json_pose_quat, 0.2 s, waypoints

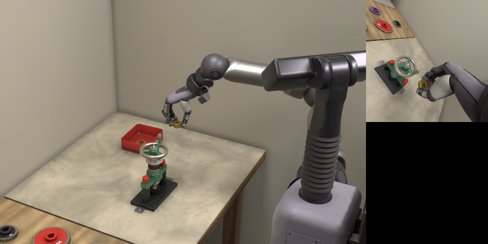R 501 -241 1069, 0 0 -100, 99 16 0, 19, tips 13 24 104, 18 56 105, 3 56 105, -10 51 102. Base. Camera -151 1012 1848, 40 -78 -48, -89 -46 1
{"arm": {"position": [0.501, -0.241, 1.069], "rotation": [0.000, -0.646, -0.763, 0.002], "gripper": 0.019, "thumb": [0.013, 0.024, 0.104], "index": [0.018, 0.056, 0.105], "middle": [0.003, 0.056, 0.105], "ring": [-0.010, 0.051, 0.102]}, "base": [0.000, 0.000, 0.000]}

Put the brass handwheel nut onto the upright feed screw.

{"arm": {"position": [0.528, -0.196, 1.071], "rotation": [0.001, -0.602, -0.798, 0.002], "gripper": 0.004, "thumb": [0.014, 0.036, 0.101], "index": [0.017, 0.047, 0.103], "middle": [0.003, 0.052, 0.104]}, "base": [0.000, 0.000, 0.001]}
